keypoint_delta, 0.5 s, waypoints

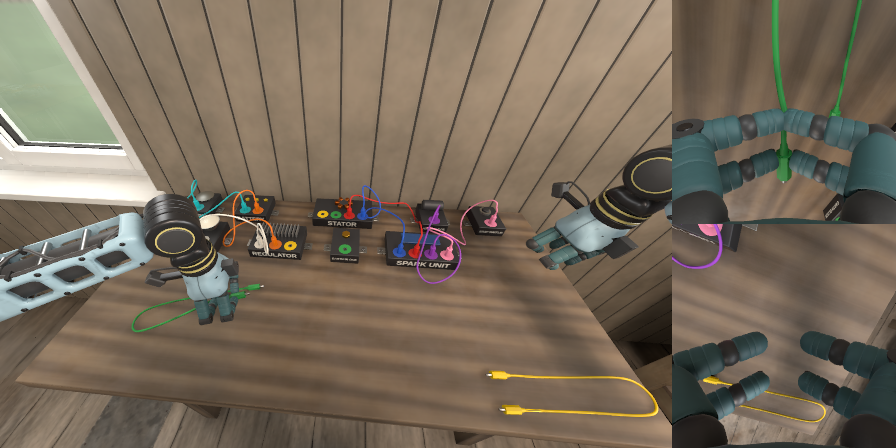R 411 382 314, -5 98 17, 96 1 26, 22, tips 19 -19 109, 19 19 109, -19 19 109, -19 -20 109. L -217 458 267, 4 100 5, -19 -4 98, 0, tips 19 5 107, 19 -6 107, -19 -11 107, -19 11 106. Base. Camera 527, 0 68 74, 100 0 0

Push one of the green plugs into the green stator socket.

R500500500504500501495500499i500500500m500500500r500501500 L452414486540492519566485536t500485485i500520478m500521479r500480481 B500500500
